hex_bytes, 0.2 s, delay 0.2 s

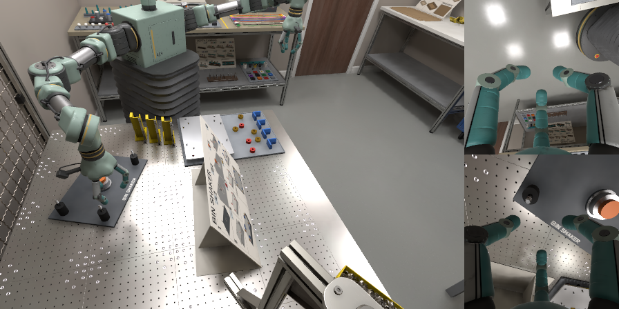R -346 654 505, 1 100 -2, -3 2 100, 65, tips 0 -42 147, 35 20 147, -35 20 147. L 297 471 1251, 0 100 0, -84 0 -55, 37, tips 0 27 146, 23 -13 147, -23 -13 146. Base. Camera 767, 4 69 72, 100 -6 0

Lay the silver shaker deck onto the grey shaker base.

6839D17578107E072500080075A80289384F7FE76D8527FE800800800800800800BD1800800800800800800800800800800800800
